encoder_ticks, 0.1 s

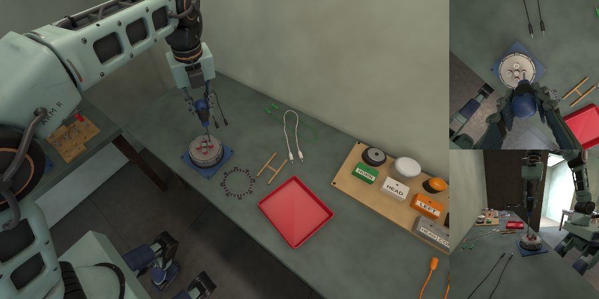R joints 4 25 21 74 -8 82 -46, 555 97 256, 1 2 -100, 88 -48 -1, 31. Torso joints 302. Base. Camera 316 -253 689, 35 41 -84, 66 -75 -9
2093,2337,2282,2887,1961,2978,1530,31,302,0,0,2048

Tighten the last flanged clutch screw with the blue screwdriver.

2130,2353,2341,2873,1932,2994,1210,23,302,0,0,2048
